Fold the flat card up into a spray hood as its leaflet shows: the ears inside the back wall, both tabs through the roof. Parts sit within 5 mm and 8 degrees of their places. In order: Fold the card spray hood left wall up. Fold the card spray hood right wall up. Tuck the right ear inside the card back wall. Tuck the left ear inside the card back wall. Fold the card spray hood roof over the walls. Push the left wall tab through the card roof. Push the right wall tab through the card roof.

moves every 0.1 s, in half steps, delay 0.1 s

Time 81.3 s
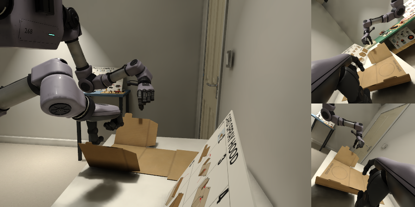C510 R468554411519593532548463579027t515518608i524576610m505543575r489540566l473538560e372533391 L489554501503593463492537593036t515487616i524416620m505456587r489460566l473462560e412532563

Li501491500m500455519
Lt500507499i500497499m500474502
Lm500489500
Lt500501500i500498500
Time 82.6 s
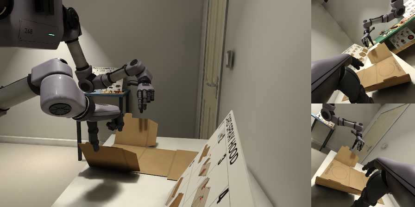C510 R468554411519593532548463579095t515490624i526605624m505596626r489540566l473538560e372533391 L489554501503593463492537593096t515512623i526394624m505394626r489460566l473462560e412532563

hold
hold
R508496495509522513500t500507501i500497501m500496500 L510496501496478517500t500492501i499506501m500503499
R517494488519546526500t500511501i499494501m500493500 L520494504493456531500t500489501i499510501m500506499
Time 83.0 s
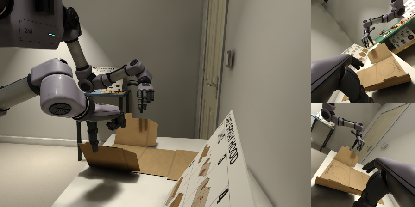C510 R468554411519593532548463579096t515488623i526606624m505606625r489540566l473538560e372533391 L489554501503593463492537593096t515512623i526394624m505394626r489460566l473462560e412532563

R519492484523556532500t500513501i499491501m500490500 L527492505492444539500t500487501i499511501m500509500
R519492484523556532500t500511500i499490500m500490500 L527492505492444539500t500489500i499510500m500510500
R520492484523558532500t500511500i499490500m500489500 L524494504492444541500t500489500i499510500m500511501
R521494486525558532500t500511500i499490500m500489500 L523494506494444541500t500489500i499510500m500511500
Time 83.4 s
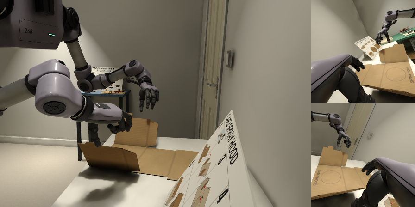C510 R471552408513591540579466551078t515502624i525595626m505595625r489540566l473538560e370533391 L494552502494590458453535581077t515498624i525408626m505404625r489460566l473462560e410532563

R517494486523556532500t500511500i499490500m500489500 L522494504494444539500t500489500i499510500m500511500
R517496486523556532500t500511500i499490500m500490500 L522494504494442539500t500489500i499510500m500510500
R517498488521558534500t500511500i499490500m500490500 L520498504494444539500t500490500i499511500m500510500
R515500488521558534500t500509500i499490500m500490500 L519500504494444541500t500491500i499511500m500510500
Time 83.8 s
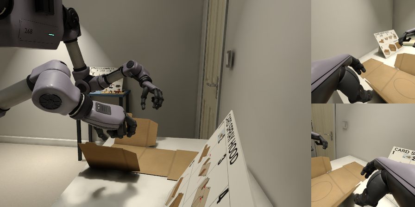C510 R475551405511585551598482510051t515516624i524582626m505581625r489540566l473538560e370535396 L498551503487585450417518553050t515484624i523421626m505418625r489460566l473462560e408534559

R513502491521556534500t500502500i499490500 L518502502496444541500t500498500i500505500m500511500
R509506491521554534500t500502500i499494500m500495500 L514504501496446541500t500498500i500503500m500505500
R507510493522554536500t500498500i500499500m500499500 L510508501498446540500t500501500i500502500m500500499
R508512495520554538500t501510498i500495499m500495499r500500499l500500499 L508512501498446542500t500492499i500506499m500502499r500500499l500500499
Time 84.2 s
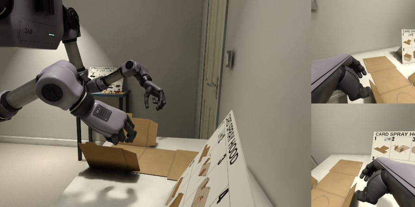C510 R478551403513579560595508469033t515523624i523570626m505571625r489540566l473538560e374537405 L502551503484579440402492516032t515477624i523430626m505430625r489460566l473462560e408537549

R508514497520552538500t500501500i500498500m500499500r500501500l500500499 L508514499498448542500t500499500i500501500m500501500r500500501l500501500
R506516499520552538500t500501500r500501500l500499500 L506516499498448544500t500498500i500500499m500500501r500500501
R502520500520554538500t501509498i500495499m500495499r500500499l500500499 L504520500498446544500t500501500i500498500m500501500
R502520500520552538500t500499501i500501500m500500501r500499500l500500501 L502520498500448544500m500501500
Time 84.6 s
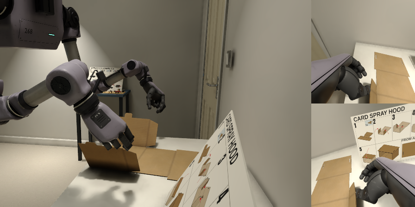C510 R479554403517573566570538440027t515526624i522568626m505569625r489541566l473537559e381538414 L503554503485573433410462479027t515474624i522433625m505430625r489460566l473463560e411538538

R502522500520552540500i500502500m500501501 L500522498500448544500
R502522502522552540500r500500501l500500501 L502522496500448544500r500500499
R502524504520552540500t500498500 L499524494498450544500
R505528508520550538500 L499526490498450542500
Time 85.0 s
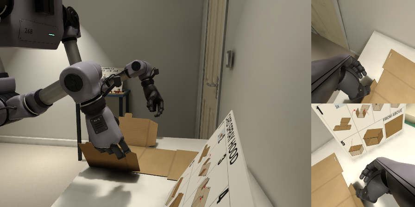C510 R480558403524568570530563428027t515526625i522568625m505568626r489540566l473537560e389537419 L504558502490568428440438449028t515474624i522432625m505431625r489460566l473463560e415537528

R510536521517542532500 L500536476500458536500
R513544533513532525500 L498544464501468528500
R511530527508518515500 L497532472500482516500
R505512512
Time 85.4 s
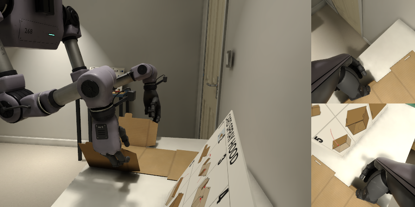C510 R482565407530565570492574434028t515525624i522568625m505568626r489540566l473537560e396535424 L504565498495566425476426437028t515474624i522432625m505431625r489460566l473463560e420535521

hold
L500500500
R500502500t500502500i500498500m500497500 L502502498i500501500m500501500
R503506508t500505500i500495500m500494500 L501506492t500496500i500504500m500504500
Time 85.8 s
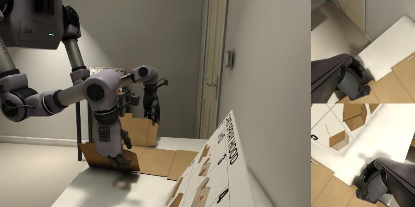C510 R483567408530565570489575435028t515525624i522568625m505568626r489540566l473537560e397535425 L504567496496566425480426436028t515474624i522432625m505431625r489460566l473463560e420535519

R507512513t500505500 L501512486m500504500
R510516517t500505500i500495500m500494499 L500514484i500504500m500504500
R510514517t500504500i500495500m500494500 L500514484t500497500i500504500m500504500
R505510512t500504500i500495500m500495500 L501510490t500497500i500504500m500504500
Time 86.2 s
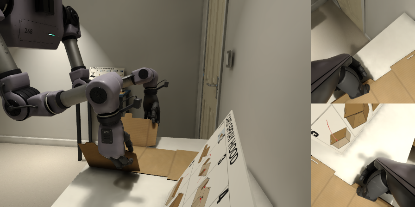C510 R484569411530565570489575435015t515531624i522562625m505561625r489540566l473537560e398535427 L504569494495566425479426436019t515471624i522437625m505436625r489460566l473463560e419535517

Rt500504500i500495500m500495500 Li500504500m500504500
Rt500504500i500495500m500494500 Lt500497500i500504500m500505500
Rt500504500i499495500m500494500 Lt500497500i500505500m500505500
Rt500505500i499494500 Lt500497500i500505500m500505500
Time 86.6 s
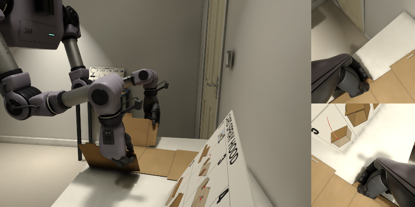C510 R484570412530565570489575435004t515536624i521556626m505554626r489540566l473537560e398534429 L504570493495566425480426436010t515467624i521442625m505442625r489460566l473463560e419534516

R500500500500498498500t500507498i500496499m500496498 L500500500500502498500t500497500i500505500m500505500
R502498504497482488500t502522490i499490495m500489493r500500497l500500498 L500498498499518488500t500497500i500505500m500505500
R503496508494464477500t505536480i499483490m500482488 L499496494496536478500t500497500m500504500
R503496510493454471500t506538477i498481489m500480487r500500497l500500497 L497496492493546471500t500493498i500504498m500503498
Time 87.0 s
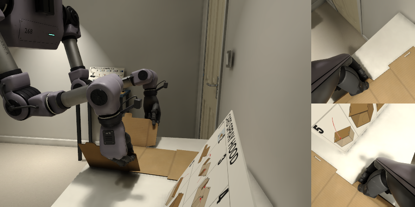C510 R485570412528565571499574433000t515539624i521553625m505552625r489540565l473537559e398535429 L504569492493565425470427439002t515465624i521447626m505448626r489460566l473463560e419535516

R501496510493454469500t506538478i498480490r500500497 L497496490493546469500t502477490i499512494m500509494r500500498l500500498
R501494510493452469500r500500497l500500498 L497496490495548468500t505463481i498519490m500515490r500500497l500500497
R499496510493452469500r500500497l500500498 L495496490495548470500t505462478i498522489m500517490r500500497
R499494510493452469500r500500497l500500498 L495494490493548469500i498523488m500517489r500500497l500500497
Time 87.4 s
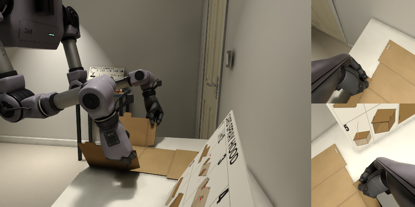C510 R484569414517564575537566435000t516539624i521553625m505551625r489540561l473537556e393536428 L503569491481565427437435458000t516462623i521447625m505449624r489460563l473463557e415536519

R497496510493452469500 L493496491493548469500r500500497
R495496511493454469500m500481488r500501498l500501498 L491496493493546469500r500500497l500500498
R497496508491454469500 L493496493493546469500r500499497l500500498
R495496509491454469500 L491496495495546468500
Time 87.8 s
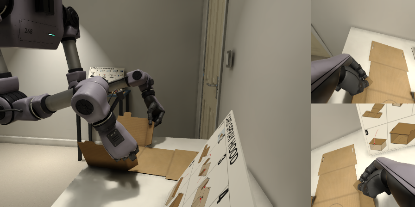C510 R484568416507567574570550449000t516539624i521553625m505551625r488541558l473538553e388537425 L501568489473568432414451486000t516461623i521447625m505449624r489460560l473463555e412537524

R495496509491454469500t504538478r500501498l500501498 L492496497495548468500m500516490r500499498l500499498
R493496507491454469500 L489496495495548468500
R493498507489454469500 L490498497497546468500t504464479r500499498
R491498507489452467500m500483489r500501500l500501499 L490498497497548466500l500499499
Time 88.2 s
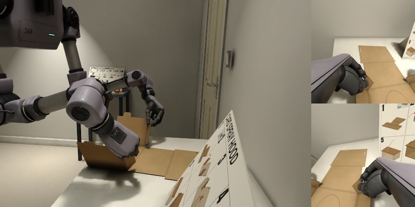C510 R482567418498573569592528473000t516539624i521554625m505549624r488542556l472539551e385538421 L499567489467573440406472518000t516461623i521447625m505450624r488458557l473462552e411538530

R490500505489454469500 L490500501497546468500
R488500505487454471500 L488500501497546468500
R488500505487452471500 L488500501499546468500
R488502505487452471500 L488502501501546468500m500514491r500499500l500499499
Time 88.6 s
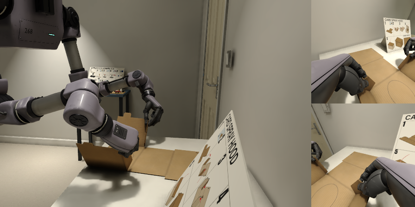C510 R480567419494580560600505503000t517539624i521554625m505549624r488543556l472540551e383538416 L497567489468580450413495549000t516461623i521447625m505451624r488458556l473461552e412538535

R488504501485454471500i498478489m500485490 L488504503501548468500
R486504501485454469500 L488504503501548468500
R486506501485452471500 L486506505501548468500
R486508499483452472500 L488506505503546468500
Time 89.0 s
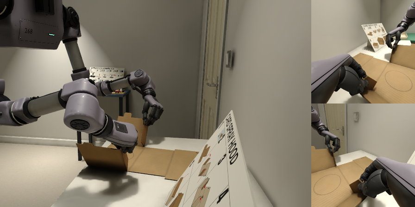C510 R478567419495587549592485536000t517540624i521554625m505549624r488543556l472540551e383537411 L495567490473588460435514574000t516461623i521447625m505451623r488457556l472460551e414537539

R488508499483456474500 L491508507503544470500
R492508499488472483500 L492508505502530482500t503464480i498524488m500513492
R498508500496492498500 L496508502502508496500
R502506500505516514500 L502506498501484514500
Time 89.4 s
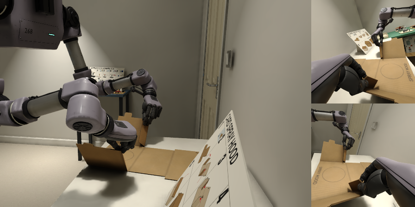C510 R476567418498592540577476559000t517539624i521554625m505549624r488543556l472540551e384537408 L494567491479592466458523588000t516461623i521447625m505451624r488457556l472460551e416536541

R506506499513536525500 L506506497501464528500
R508506499515546533500t502538478m500486491 L510504495501454534500
R510504501516548535500 L508504495502452536500
R510504501514548535500 L510504495502450536500
